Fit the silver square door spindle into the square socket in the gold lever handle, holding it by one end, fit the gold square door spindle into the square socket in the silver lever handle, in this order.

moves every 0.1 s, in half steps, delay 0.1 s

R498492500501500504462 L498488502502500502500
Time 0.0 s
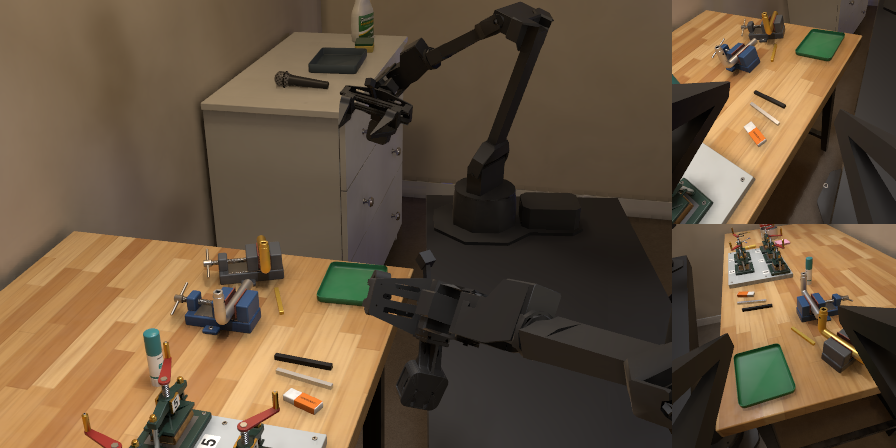C527 R506635615457528414410482539066 L515636470468541586590541514066

R498492492503500505500 L497484496504500501500
R498490478508502511500 L497480484
R496490452516504519500 L493472467507498503500
R493494424526506527500 L491472445
R490502400539508531500 L491472433
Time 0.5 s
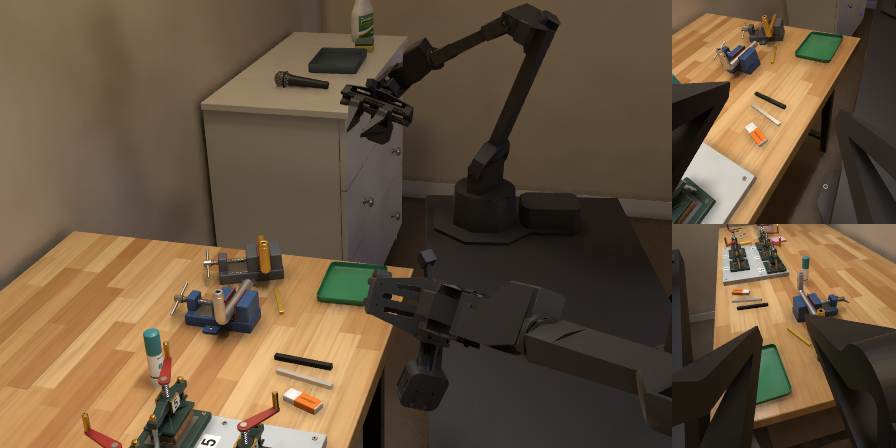C527 R506635611454530416412476540028 L515635467469540586590541514066

R487510384549508531500 L491474424500498502500
R486510378557508529500 L492474428
R484504381559508529500 L493478436
R484506391556506525500 L496482450
R483512404553502520500 L497484466502500502500
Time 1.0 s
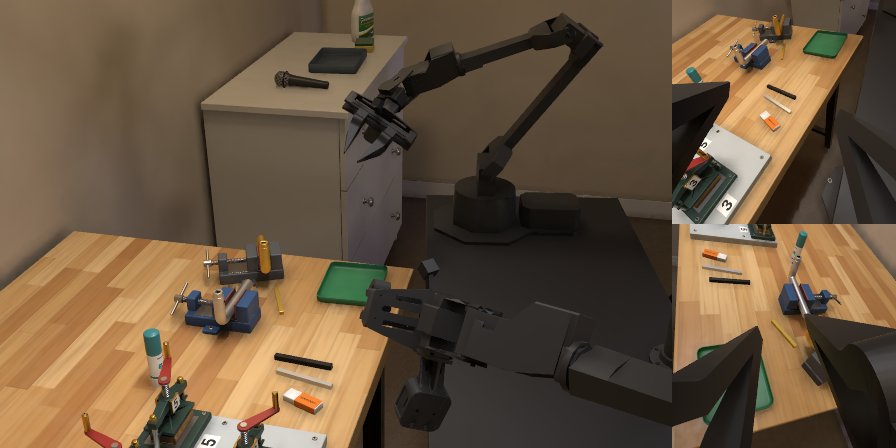C527 R504639589444549433419449530028 L514631454467540586590542515066

R481508416546500517500 L500486480
R481502426542496514500
R484500432540494514500
R485500434539490513500
R486506421545488511500
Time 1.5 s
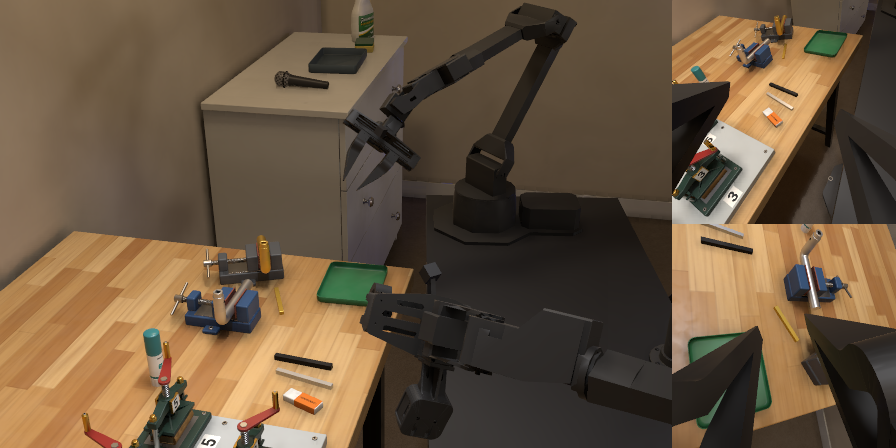C527 R503644574442564450421441515028 L514630450468539586590542514066

R485512403553484508500
R486522380560480506500
R487530364566474503500
R485540354566472503500
R484548350564468502500
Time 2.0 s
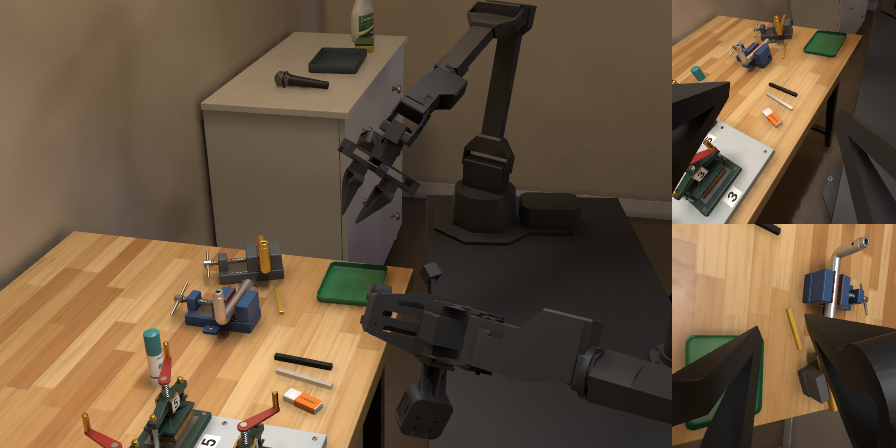C527 R501651553447580472421441482028 L514630450468539586590542514066

R484554348560466504500
R483558346557464509500
R484560348556464513500
R486562350556462517500
R486562358561462520500
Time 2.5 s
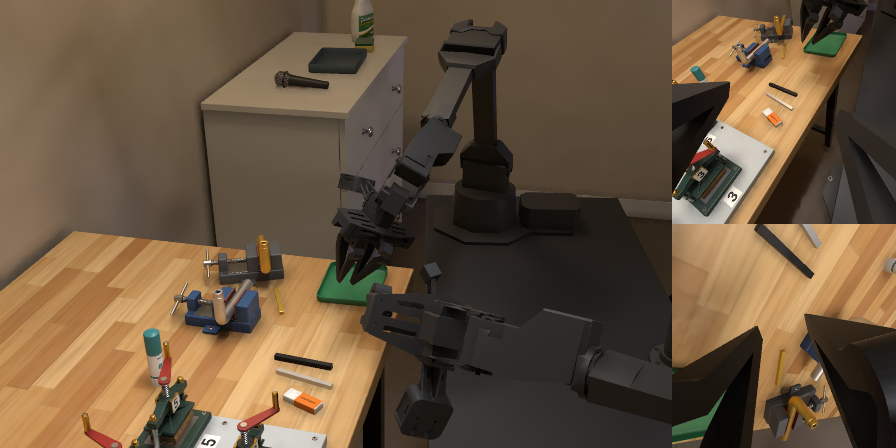C527 R498665525448585496432456442028 L514630450468539586590542514066

R484562369563464520500
R485556387562468516500
R486548409557474511500
R485536438547482503500
R482524463534488497500
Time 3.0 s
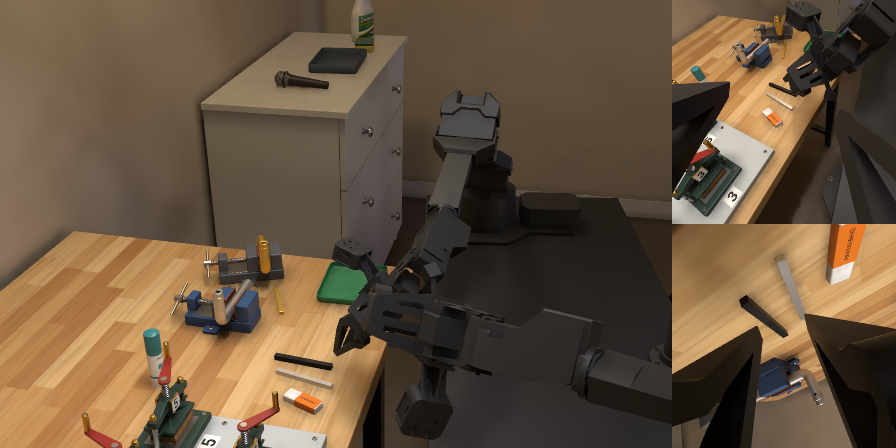C527 R496681503439577519453484413028 L514630450468539586590542514066

R482510479521494494500
R483502487511496496500
R484494493
hold
hold
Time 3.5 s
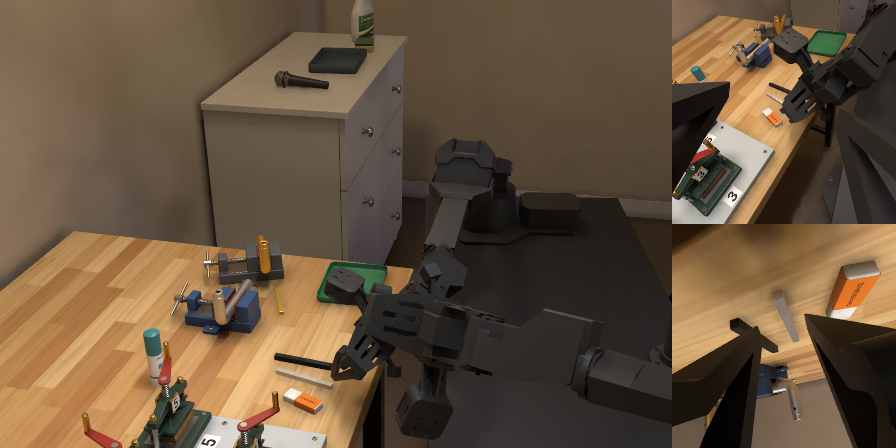C527 R494687500441575529457500410028 L514630450468539586590542514066

hold
R489480496
R484490501496500501500
R477500507498500500500
R466510515
R459520520500502498500
R461522518
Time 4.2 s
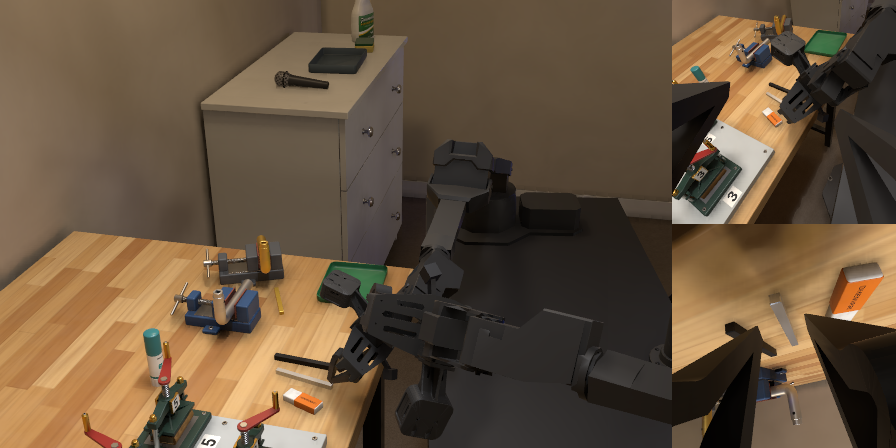C527 R493689500441576528457500410028 L514630450468539586590542514066

R466520513498504500500
R477512507
R486504501
hold
hold
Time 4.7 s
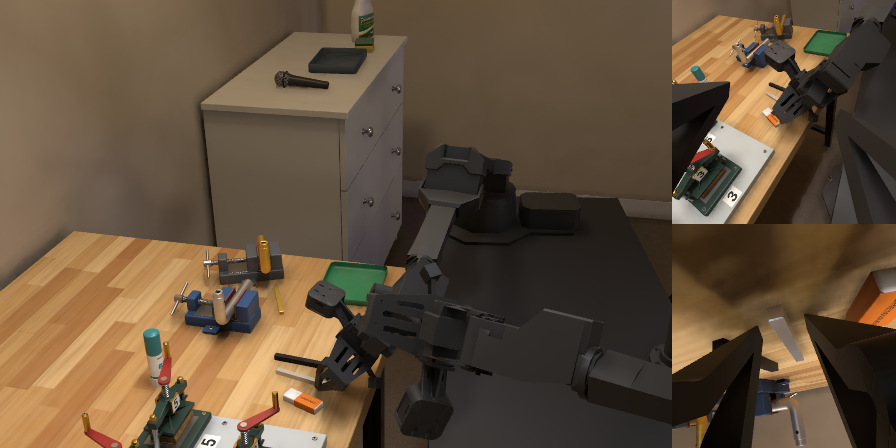C527 R488694503442576530456502410028 L514630450468539586590542514066

R489484494495500503500
R490474492493500504473
R490470490
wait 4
R490454490487500507500
R489434488480502510500
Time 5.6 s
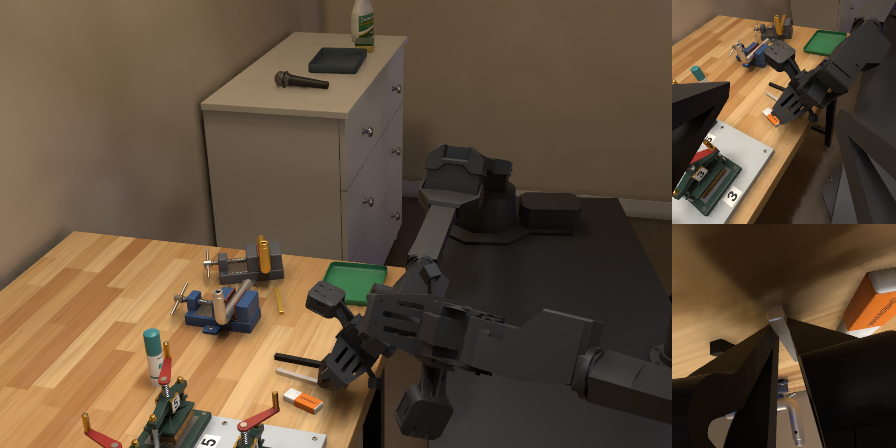C527 R488694503442576529457501410007 L514630450468539586590542514066

R483412497468504515500
R476386511455506517500
R466364535438508515500
R459354561424510509500
R450354588418512500500
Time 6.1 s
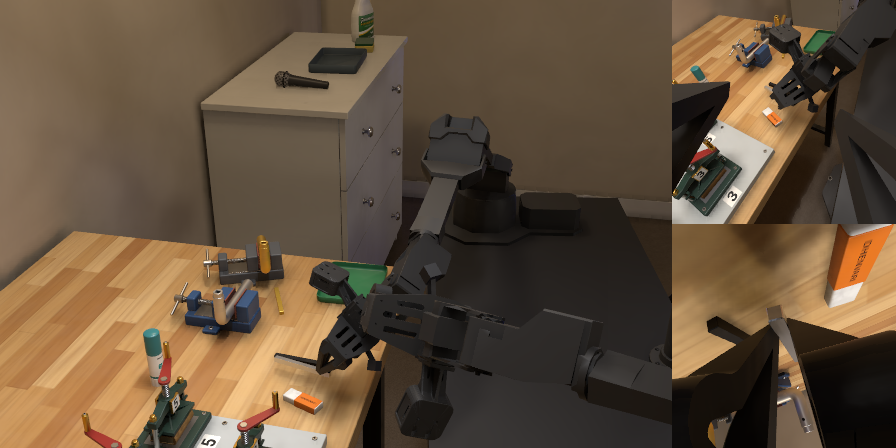C527 R487687504438577517455483413007 L514630450468539586590542514066

R446360607417514492500
R446370619420514486500
R449378622423514481500
R453386622428514478500
R454394617430514477500
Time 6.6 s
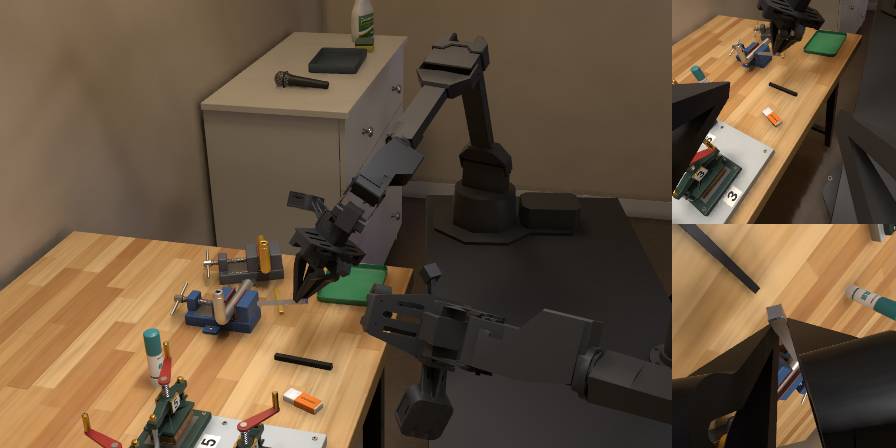C527 R478665527447582478443447438007 L514630450468539586590542514066

R459402608434516475500
R461408602436516474500
R459406600435514470500
R457404600432512465500
R453416603431510453500
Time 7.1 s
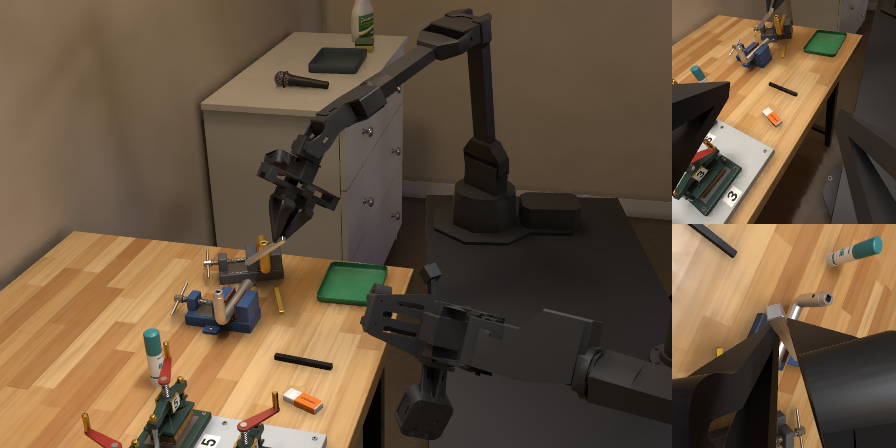C527 R470653548462578451427442464007 L514630450468539586590542514066

R452428606431510440500
R453434599435504431500
R460446594444500426500
R469452580455496427500
R477458566468492433500
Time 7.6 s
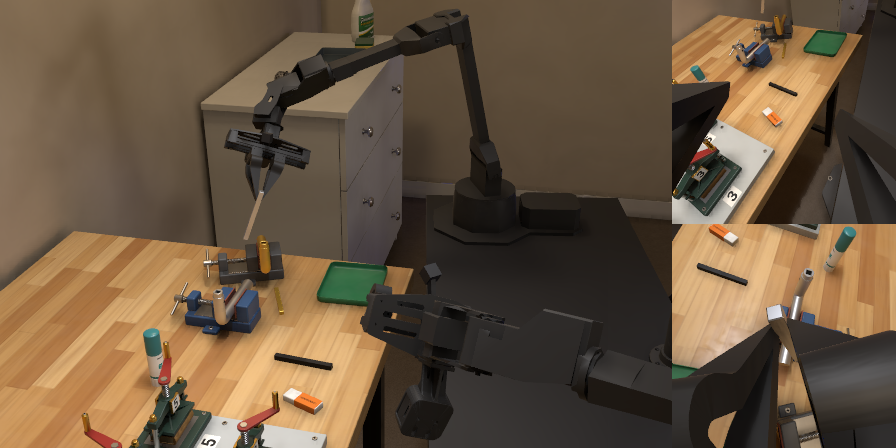C527 R462646567489565425406469486007 L514630450468539586590542514066

R485470548480490443500
R489476535489490455500
R492482522494492469500
R493486514496494482500
hold
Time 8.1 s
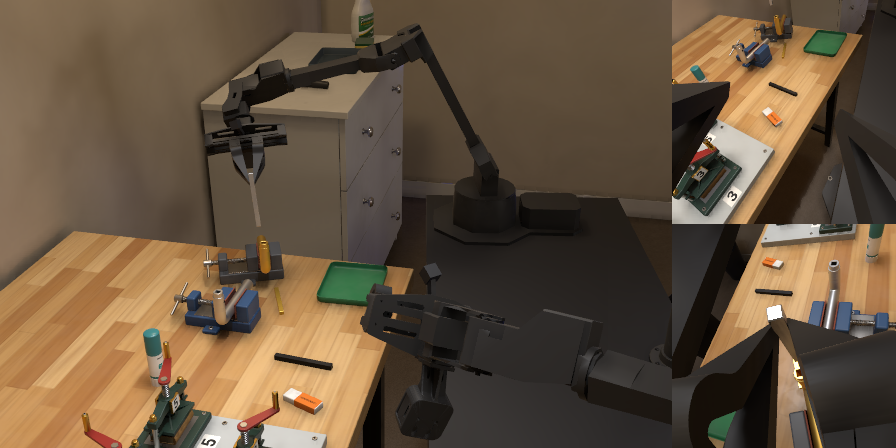C527 R460643577518553417402508484007 L514630450468539586590542514066

R495484505
hold
hold
R498496498498500502500
R503510493500500500500
R505520493
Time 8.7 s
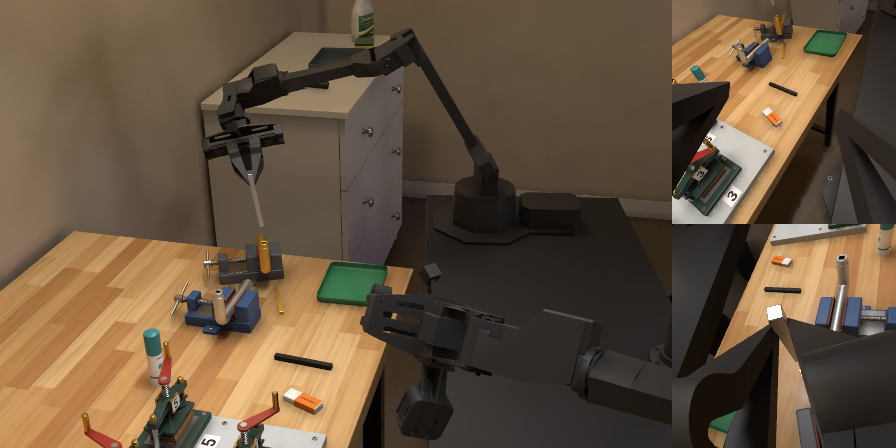C527 R460644578522552418403513482007 L514630450468539586590542514066

R506524491500500500500
R506514491500498500500
R504504491
hold
hold
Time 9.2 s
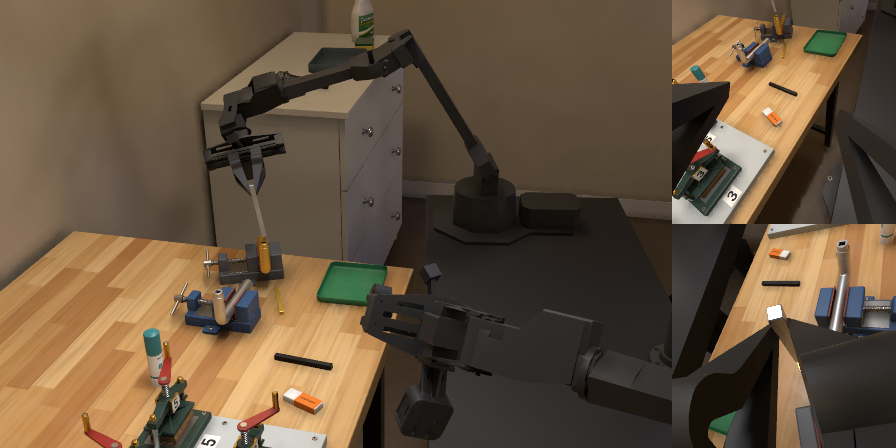C527 R460650578523552418403515483007 L514630450468539586590542514066

R502498491
R502506491
R502510491500496502500
R503506493
R503502493
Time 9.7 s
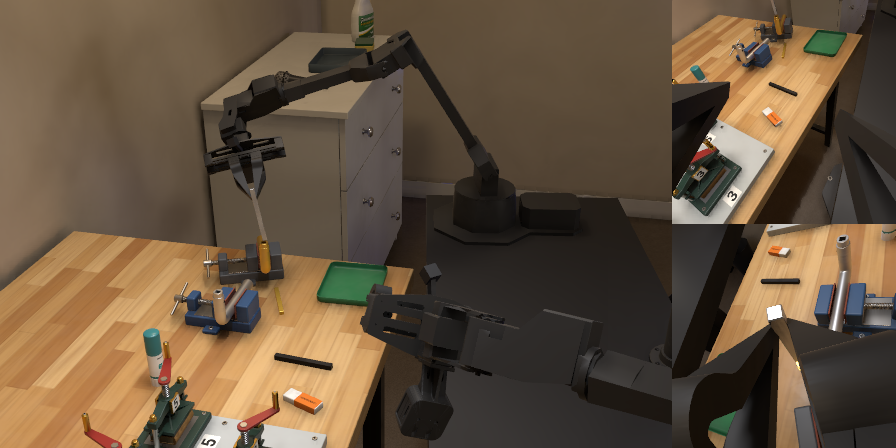C527 R460652578523552418403516482007 L514630450468539586590542514066

R501498496
R494494501499500504500
R487492509
R484492513501502504500
R482490514503502505500
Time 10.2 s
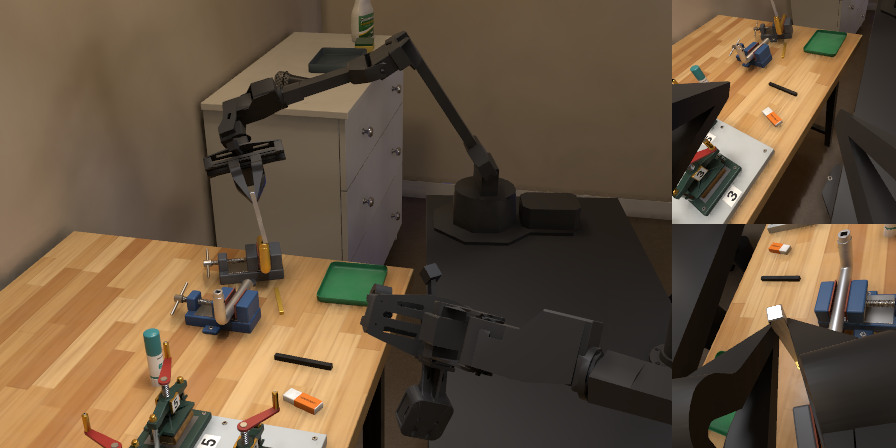C527 R460653578524552418403516481007 L514630450468539586590542514066

R495484507509502516500
R508476498516502527500
R520470488520500539500
R524472485522498540500
R522478485519498533500
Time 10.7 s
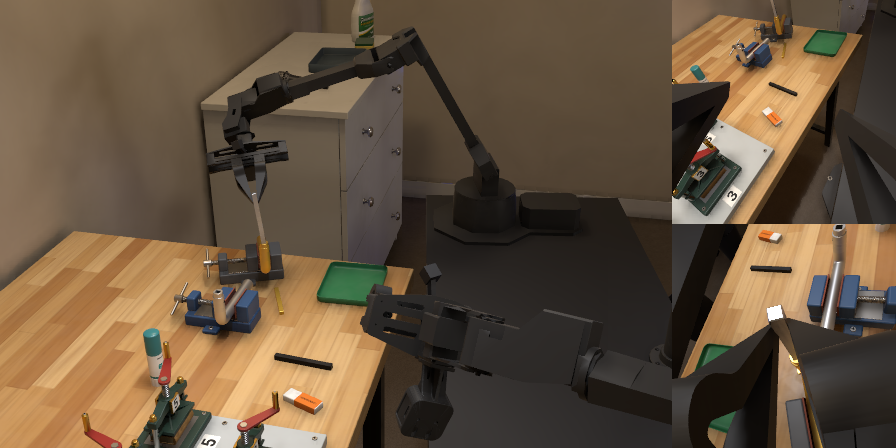C527 R461653577518561423402507482007 L514630450468539586590542514066

R516486489
R507500496504500509500
R502512500500500502500
R500508502498500498500
R500506502
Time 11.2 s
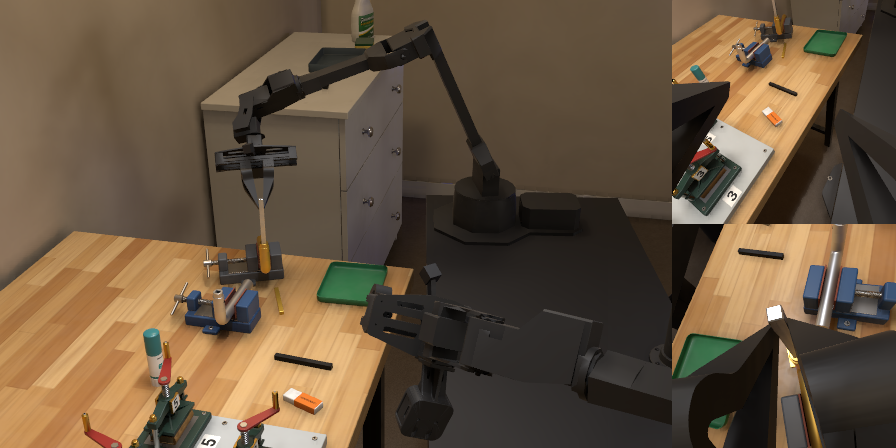C527 R463655576513567427402499482007 L514630450468539586590542514066

hold
hold
R500500502
R502508502
R503516504
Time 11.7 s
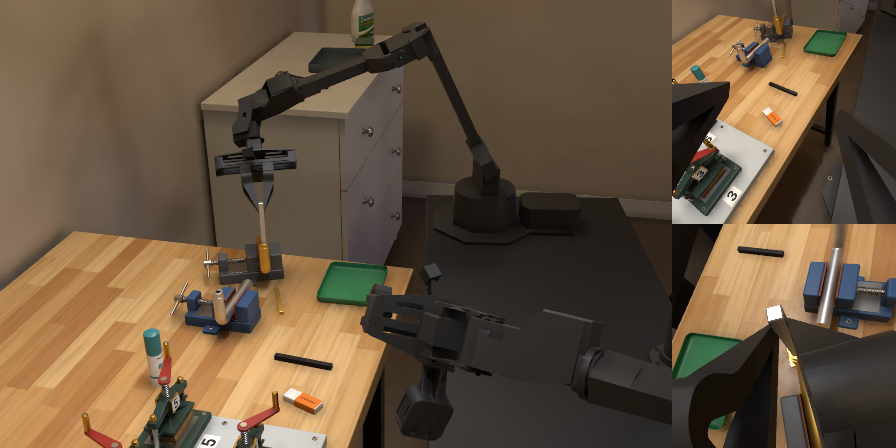C527 R463657576513567427402500482007 L514630450468539586590542514066

R505518503500500500500
R504518501
R502516500
R504518499
R504522497502498500500
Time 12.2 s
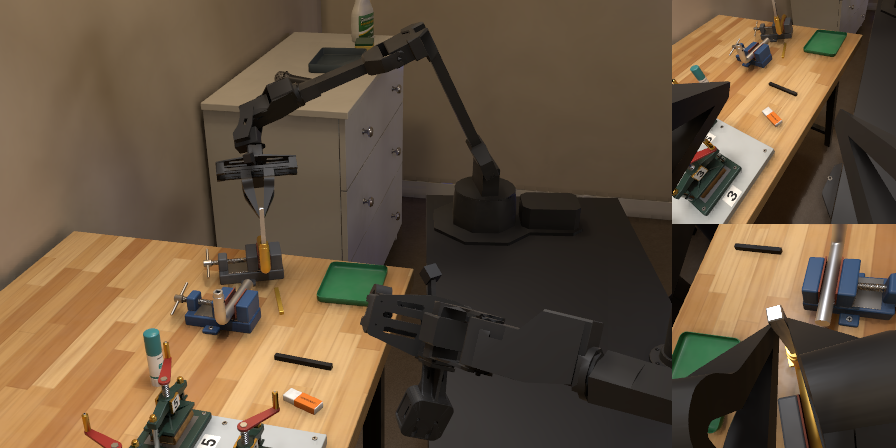C527 R463660576513566426401500483007 L514630450468539586590542514066

R504524497
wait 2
R502500498500498502500
R499480496499500504521
R499476494
R497474495
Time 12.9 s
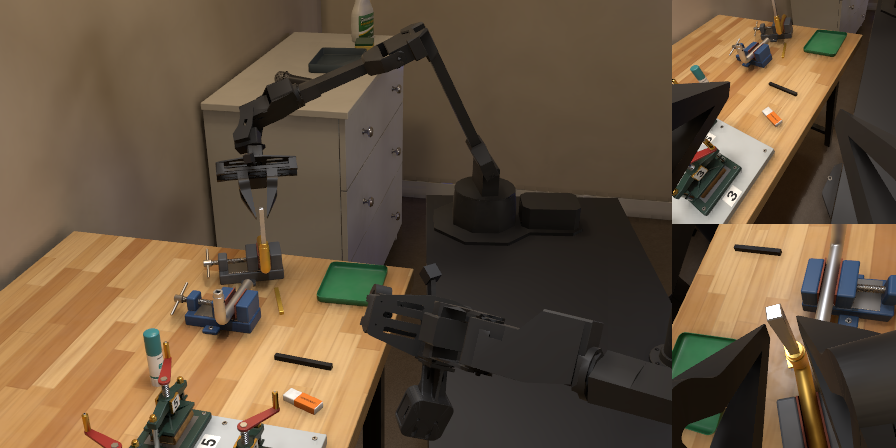C527 R463660576512566426401499483028 L514630450468540586590542514066

R497474495497500507500
R497472496
R497462505496502513500
R495450515498506519500
R495434536502510532500
R497422554507516545500
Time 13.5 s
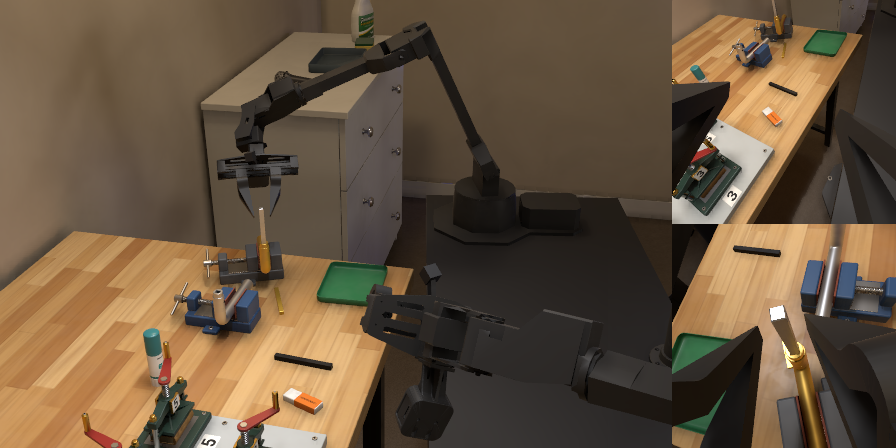C527 R463658576510566425401496484028 L514630450468540586590542514066

R508420558520522559500
R520426549532528569500
R534440526549530570500
R542456506558528566500
R543470481562522553500
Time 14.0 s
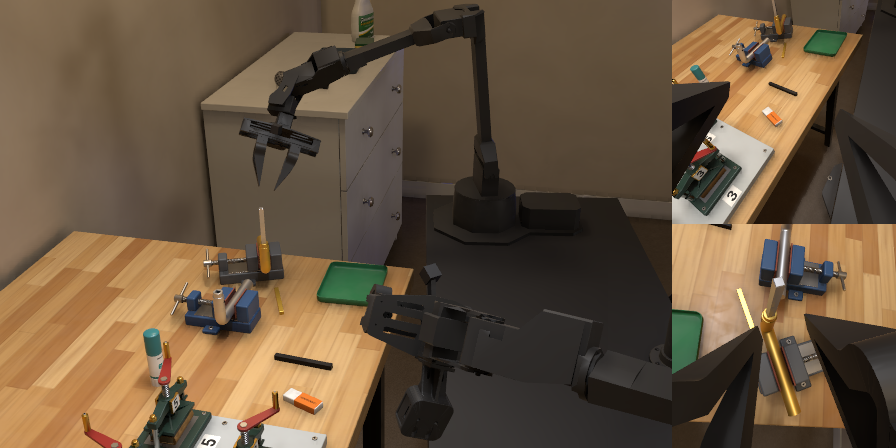C527 R466649586472576442407463496028 L514630450468540586590542514066

R537480470559518541500
R525490462557514531500
R517502454556510523500
R515508442559508519500
R512516430564508516500
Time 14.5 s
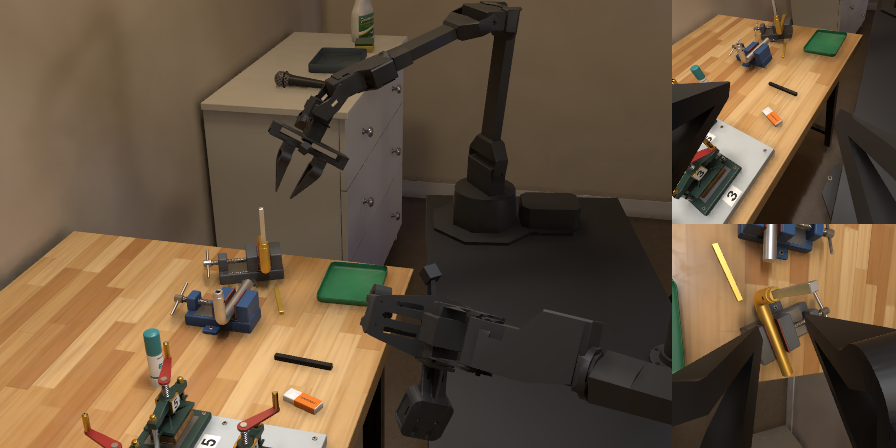C527 R473650580450584480415448491028 L514630450468540586590542514066

R505524413572510512500
R498530400575514509500
R491540396578516501500
R488548398578518491500
R484558409571520478500
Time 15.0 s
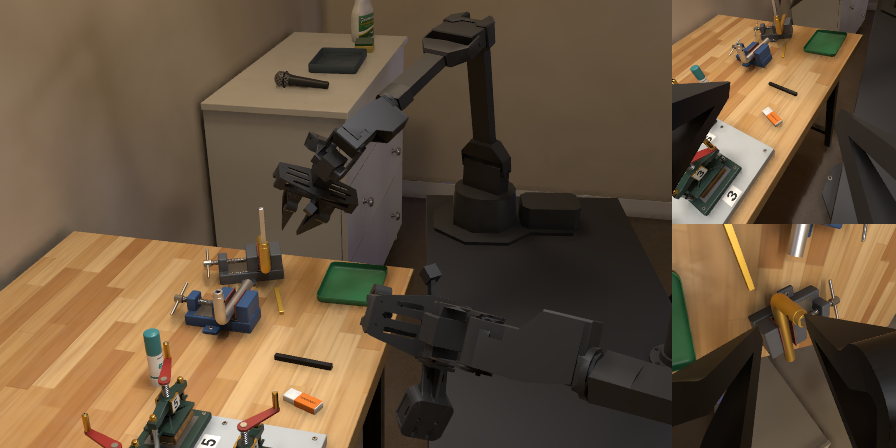C527 R475660563450582527414456474028 L514630450468540586590542514066

R482566422563524467500
R480568443547524462500
R480566463533524461500
R484558481520520467500
R485550495511516473500
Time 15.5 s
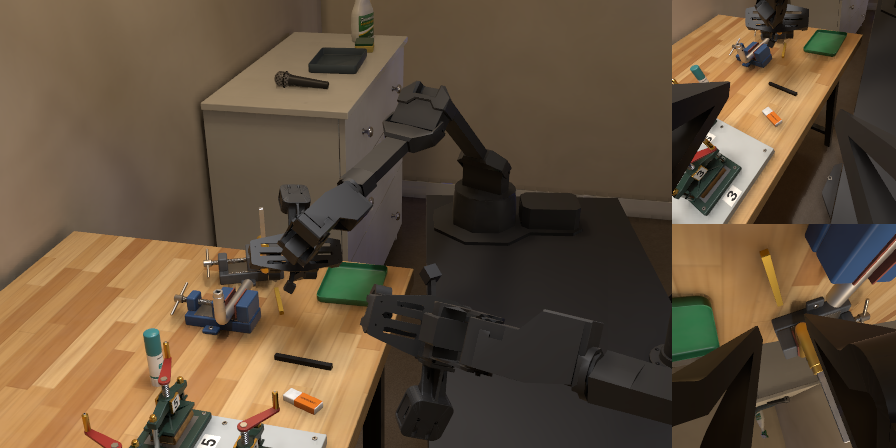C527 R472676550475573563404489475028 L514630450468540586590542514066

R487538507505512485500
R489528508
hold
R492498500
hold
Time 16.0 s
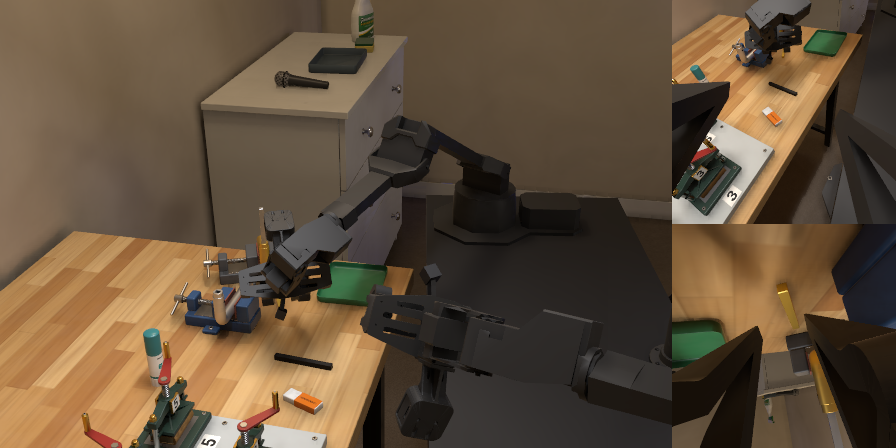C527 R472685551487572568402501480028 L514630450468540586590542514066

hold
R489478506495502505500
R487472515493502507500
R483478536
R479480549494502509500
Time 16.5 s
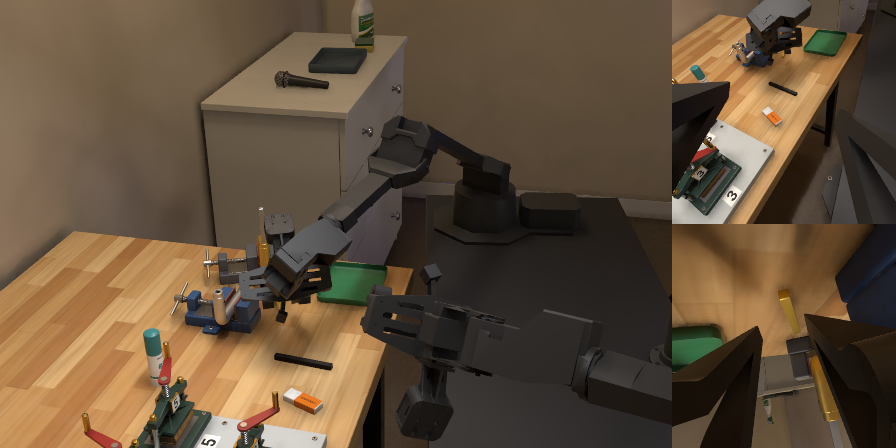C527 R472687552487572568402501480028 L514630450468540586590542514066

R476488554
R478498551
R484510540497502507500
R487516529499500504500
R489510516499500504500
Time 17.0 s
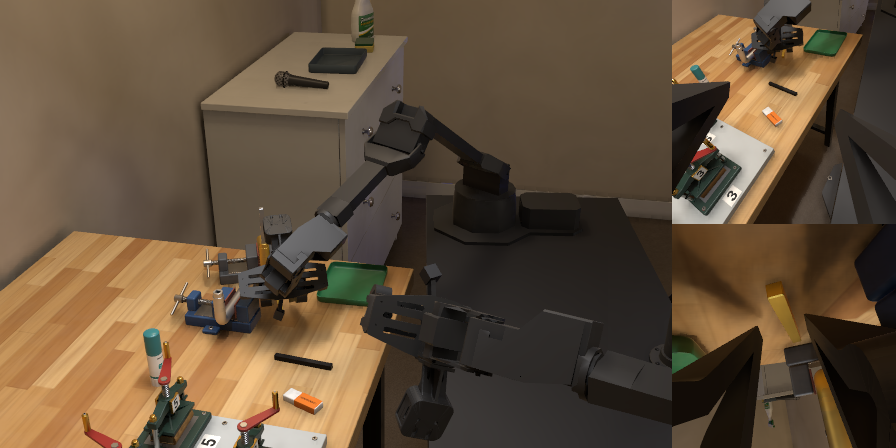C527 R470694562487572568402501481028 L514630450468540586590542514066

R491502508
R493496505
R493496505
hold
hold
R492484500497502505500
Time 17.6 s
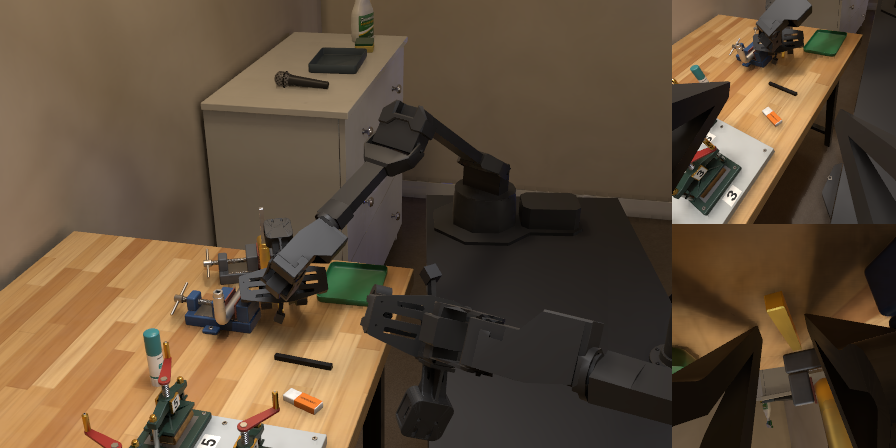C527 R469695563486571569402500479028 L514630450468540586590542514066

R491476498495502505472
R491474496
hold
R489472496
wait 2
R492470481
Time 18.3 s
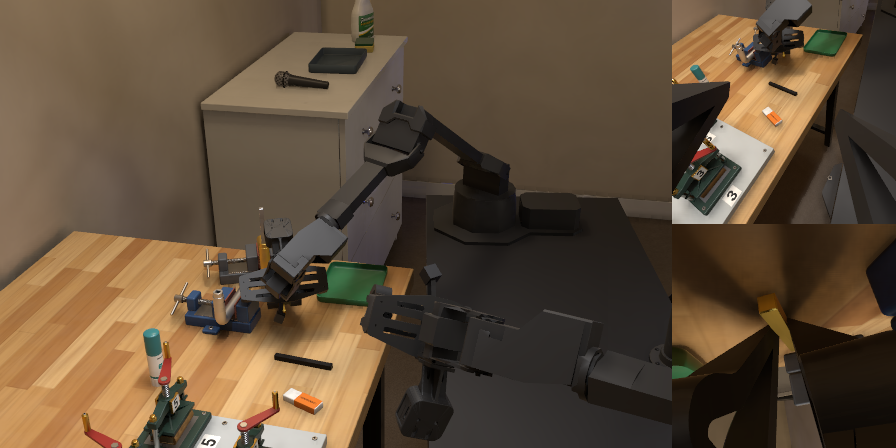C527 R469695563486571569402500480007 L514630450468540586590542514066

R497462466495500505500
R501444443
R507428421498496502500
R504406418501484496500
R500390427505468487500
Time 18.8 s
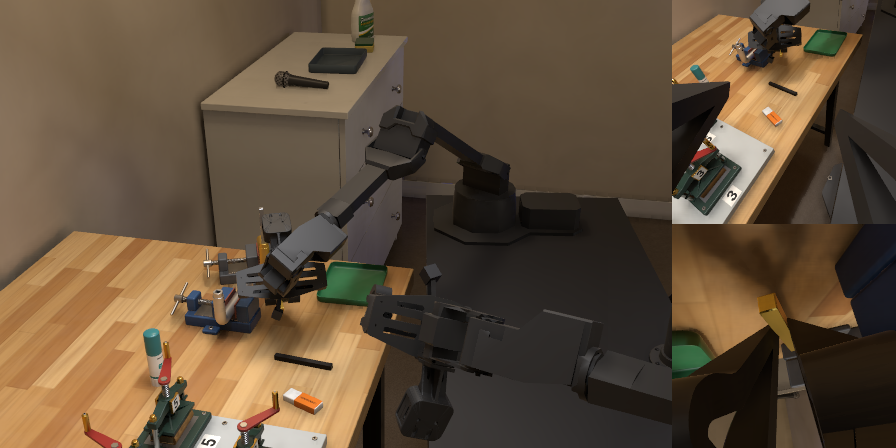C527 R470687554486572568402501478007 L514630450468540586590542514066

R489380445508448478500
R483382458511432471500
R482396471515424464500
R483402477519420462500
R481400477521418463500
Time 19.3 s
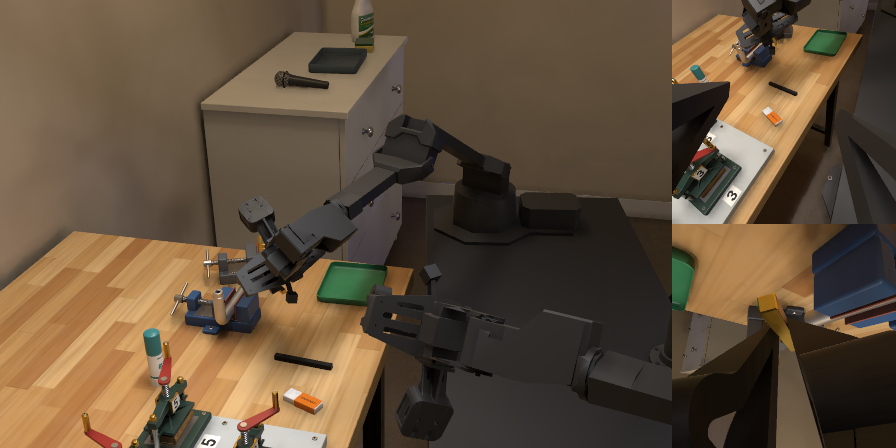C527 R468674547476569568422528444007 L514630450468540586590542514066

R480404480522418465500
R482410481525418464500
R480412482527420464500
R480412482530420465500
R480414484532420467500
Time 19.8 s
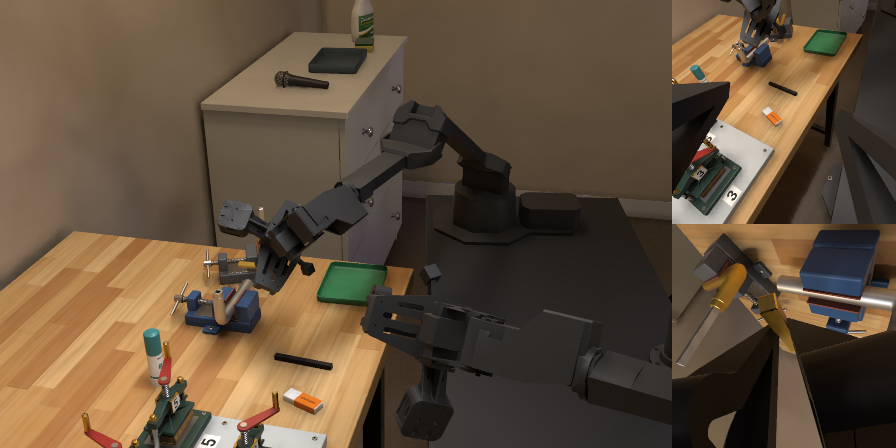C527 R465664544460566564477560423007 L514630450468540586590542514066

R480416484534420469500
R480418484534420469500
R480422484537420470500
R478422484539420472500
R479424486542422473500
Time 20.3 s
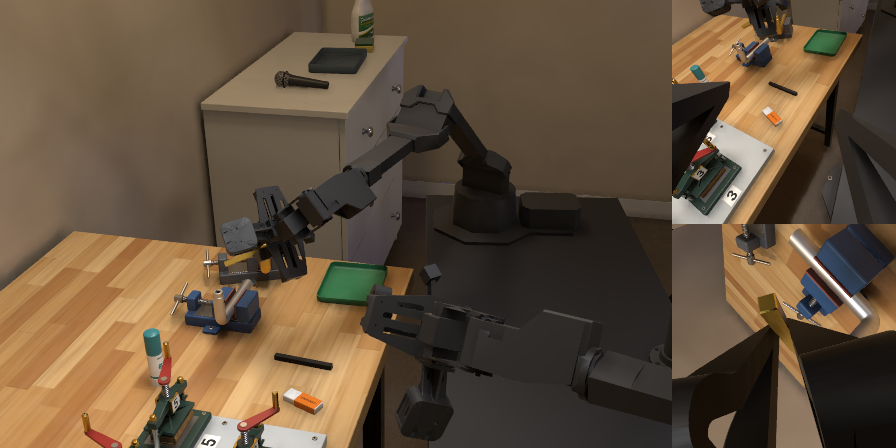C527 R460657542444563554541578452007 L514630450468540586590542514066

R477424486544422475500
R475426487545422479500
R475428489547424480500
R475430489547424482500
R476432491550424484500
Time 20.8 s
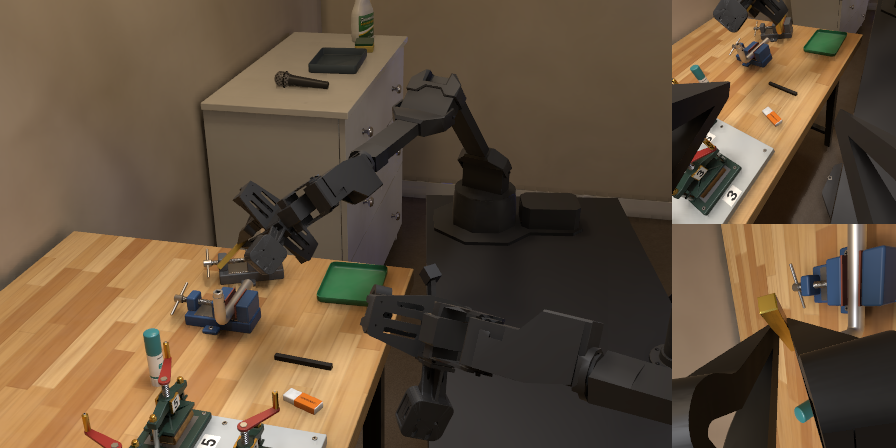C527 R456652539432560543568573506007 L514630450468540586590542514066

R474434491552426485500
R472438493553426487500
R473442495553428491500
R474444495552430494500
R477448496548434496500
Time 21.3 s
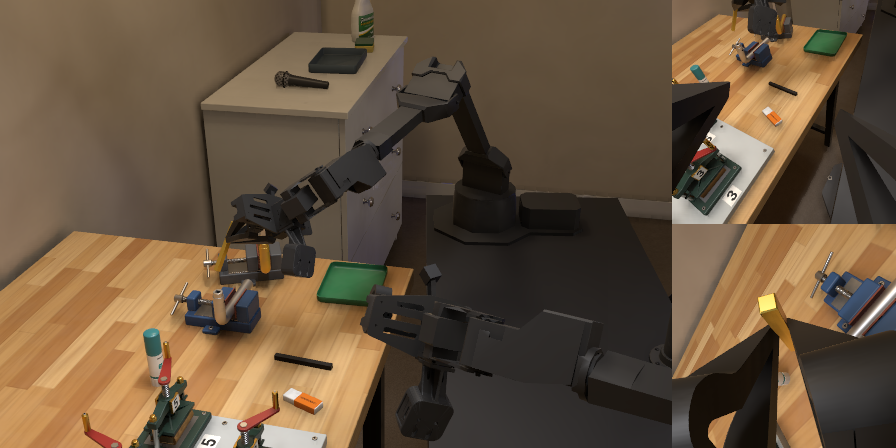C527 R452649536422556527557546568007 L514630450468540586590542514066

R481452496545442499500
R485454499537452503500
R488458500529462504500
R490472502519472504500
R490482502511482504500
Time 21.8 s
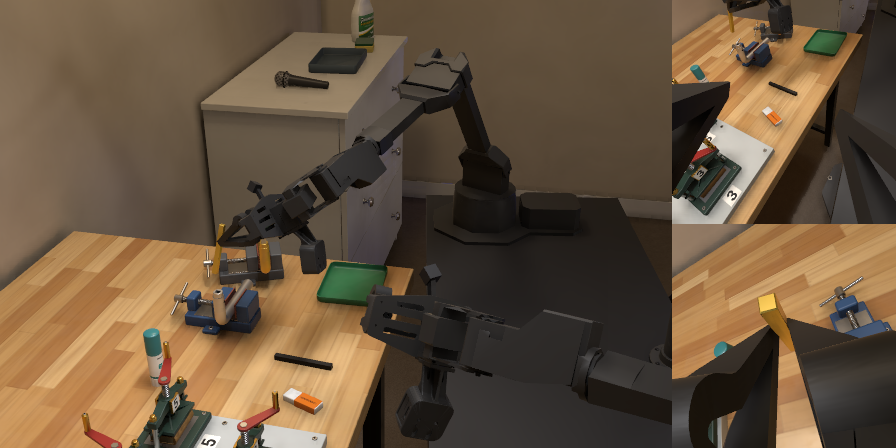C527 R450650534417554515528518594007 L514630450468540586590542514066

R491482504505490503500
hold
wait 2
R493480505495502505500
R493490504
R493498504493504504500
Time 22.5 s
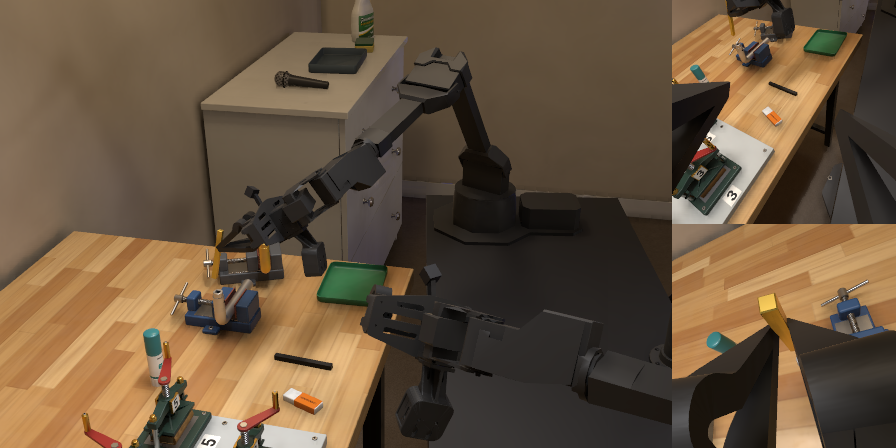C527 R449652534417554512522513597007 L514630450468540586590542514066

R493504504
R493502504
hold
hold
hold
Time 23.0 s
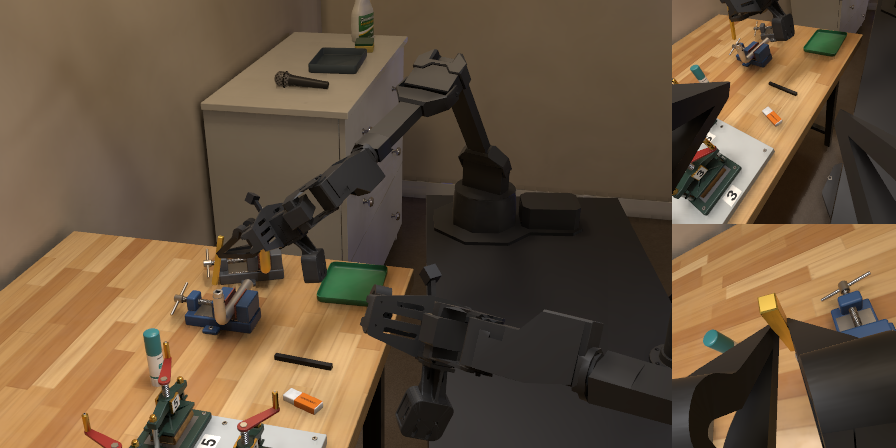C527 R449654533417555512524515596007 L514630450468540586590542514066

R493490504
R492494502
R494500501500502502500
R496502501
R496498501
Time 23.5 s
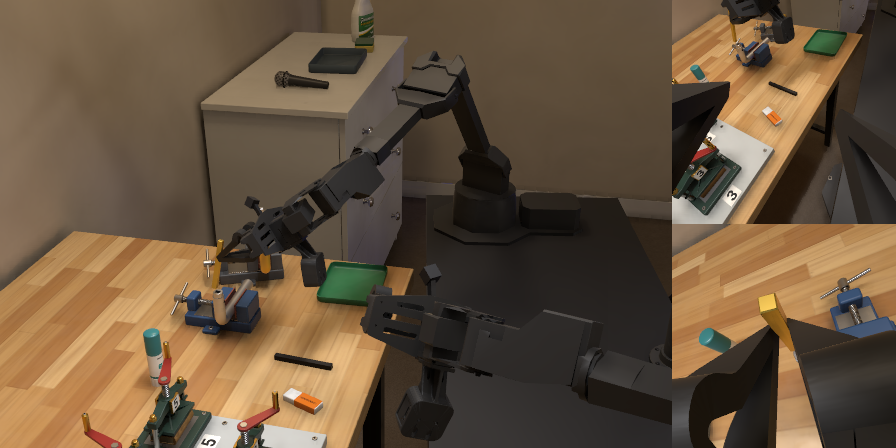C527 R449656533417555513524514596007 L514630450468540586590542514066

R496494499
R498492498
R500492498
R504480499497498505500
R510468498495498505500
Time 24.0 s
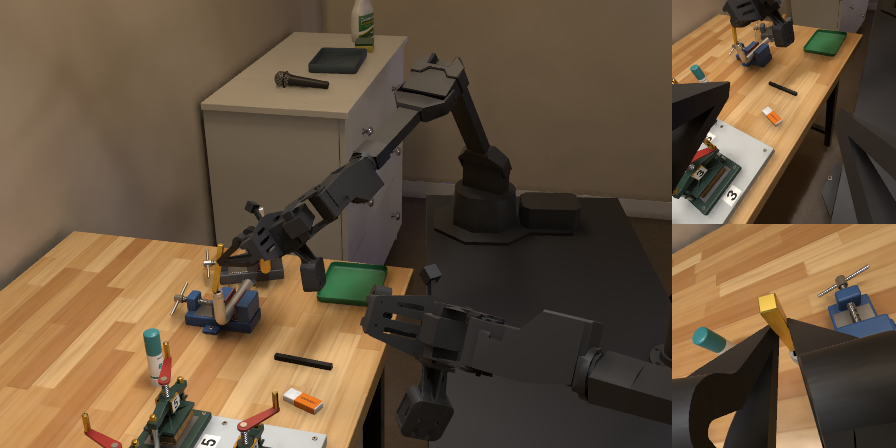C527 R449658533417554513525514596007 L514630450468540586590542514066

R512466500
R515468501494500501500
R504478499502502489500
R491486498510502478500
R481488496516504468500
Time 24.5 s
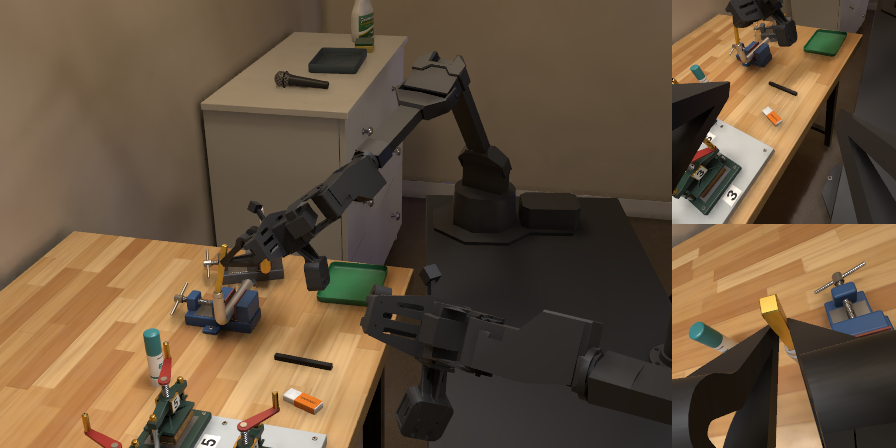C527 R450658534419557514524512596007 L514630450468540586590542514066

R477494496516506466500
R481500498509506474500
R486498501503504485500
R492492500497502496500
R498488498495500503500
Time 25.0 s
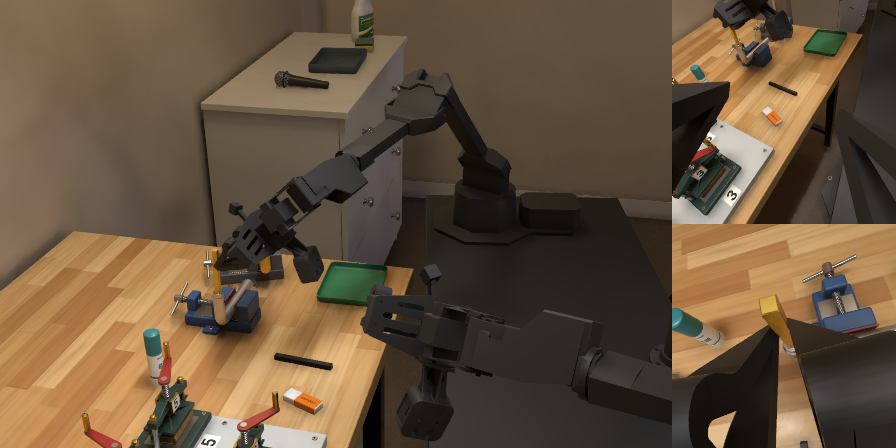C527 R448660533431569521526497596007 L514630450468540586590542514066

R498482498493500505500
hold
hold
R502502500496500503500
R502522500500500500500
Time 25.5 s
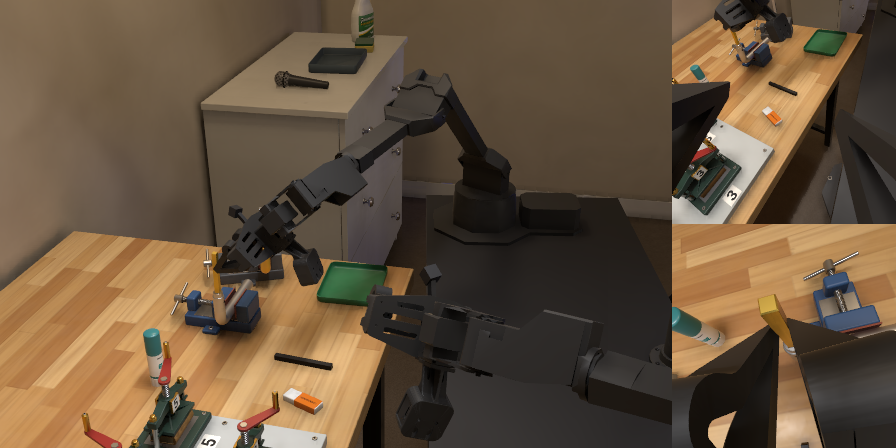C527 R448660532430568520526498596007 L514630450468540586590542514066

R504534499
R506536499
R504530499500500498500
R504526499
R504522499
